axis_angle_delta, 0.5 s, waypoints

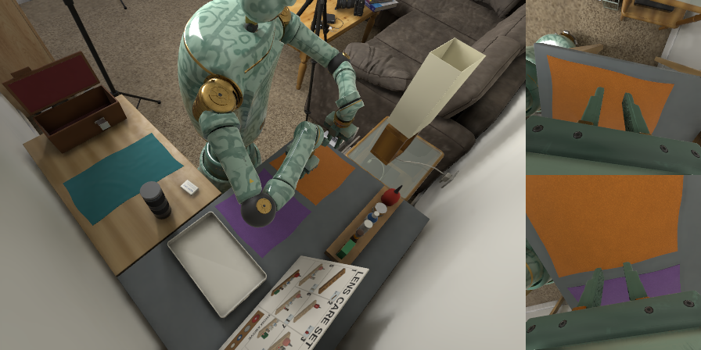R 357 -159 67, 0 0 -100, 90 -44 0, 31. L 446 29 70, 0 0 -100, 90 -43 0, 30. Base. Camera 394 -741 935, -15 51 -85, 93 37 6

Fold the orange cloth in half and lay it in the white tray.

right position: 0.0 0.5 -5.5; rotation: 0.00 0.25 0.97 0.6
left position: -0.1 0.3 -5.7; rotation: 0.75 -0.32 -0.57 0.1
base: 0.0 0.0 0.0
